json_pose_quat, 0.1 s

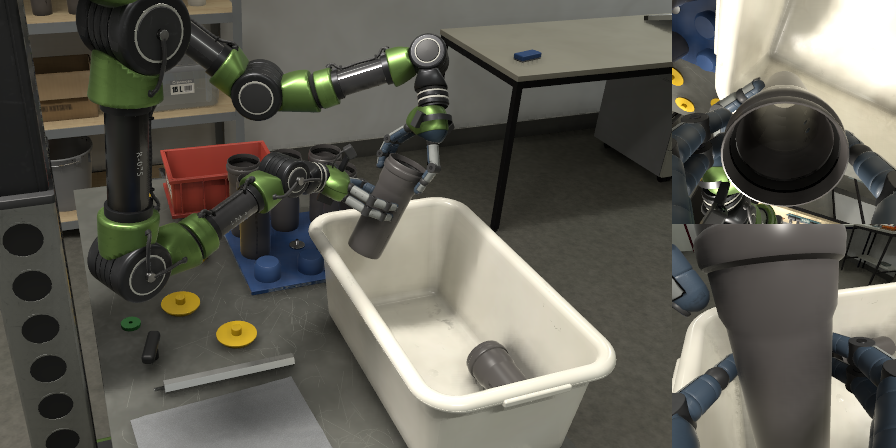R 559 -89 310, 87 -30 -38, -28 -95 12, 68, tips 0 -43 145, 12 42 146, -12 42 147. L 590 -90 370, -40 0 -91, 29 -95 -13, 86, tips 0 52 145, 12 -52 146, -12 -51 147. Base. Camera -37 -1298 1038, 32 80 -50, 93 -35 4
{"right": {"position": [0.559, -0.089, 0.310], "rotation": [0.128, 0.827, -0.085, 0.541], "gripper": 0.068, "thumb": [0.000, -0.043, 0.145], "index": [0.012, 0.042, 0.146], "middle": [-0.012, 0.042, 0.147]}, "left": {"position": [0.590, -0.090, 0.370], "rotation": [0.035, -0.966, -0.155, 0.204], "gripper": 0.086, "thumb": [0.000, 0.052, 0.145], "index": [0.012, -0.052, 0.146], "middle": [-0.012, -0.051, 0.147]}, "base": [0.000, 0.000, 0.000]}

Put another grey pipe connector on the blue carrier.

{"right": {"position": [0.558, -0.089, 0.310], "gripper": 0.053, "thumb": [0.000, -0.015, 0.139], "index": [0.012, 0.018, 0.142], "middle": [-0.012, 0.019, 0.143]}, "left": {"position": [0.590, -0.090, 0.371], "gripper": 0.063, "thumb": [0.000, 0.040, 0.145], "index": [0.012, -0.040, 0.146], "middle": [-0.012, -0.039, 0.147]}}
